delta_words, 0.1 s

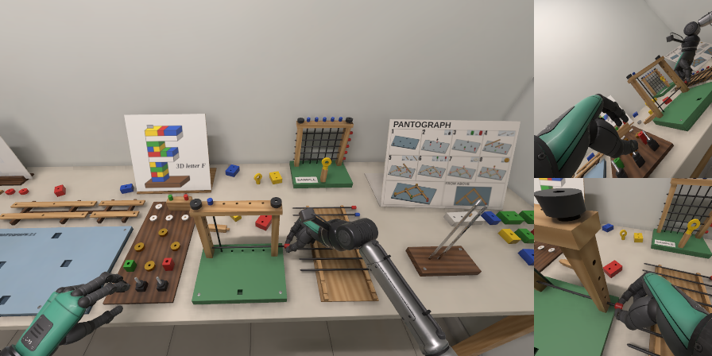R 61 537 355, -54 84 -10, 0 12 99, 1, tips 15 36 124, 16 59 126, 6 45 63, -10 43 56, -22 42 51. L -305 481 197, 34 66 67, -31 75 -58, 36, tips 19 -16 126, 21 -67 126, 4 -67 125, -9 -33 68, -20 -33 62. Base. Head 0 35. Camera 1354, 0 64 77, 100 0 0

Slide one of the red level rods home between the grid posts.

R left 11 tipaway 0 close 1t501512496i502488496m500500500r500500500l501499501 L right 0 open 1t500500500i500500500r500500499l501500500 B500500500
